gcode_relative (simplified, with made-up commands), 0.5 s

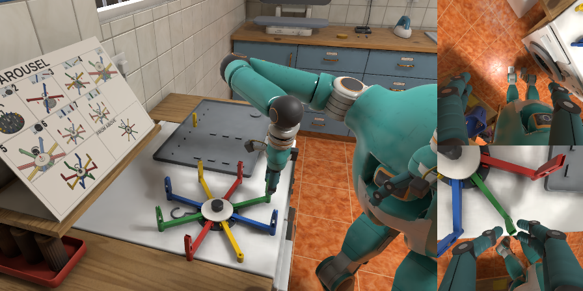R 365 -197 67, -6 -15 -99, -68 -72 15, 23, tips 0 -21 145, 12 19 146, -12 19 147. L 346 136 206, 0 0 -100, 0 -100 0, 126, tips 0 75 145, 12 -74 147, -12 -74 147. Base. Camera 807 272 589, -43 -73 -54, -86 51 -1

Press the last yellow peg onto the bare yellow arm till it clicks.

T1 G91 G1 X-1.6 Y-30.4 Z70.9 A0.0 B-0.1 C2.5 S23.0
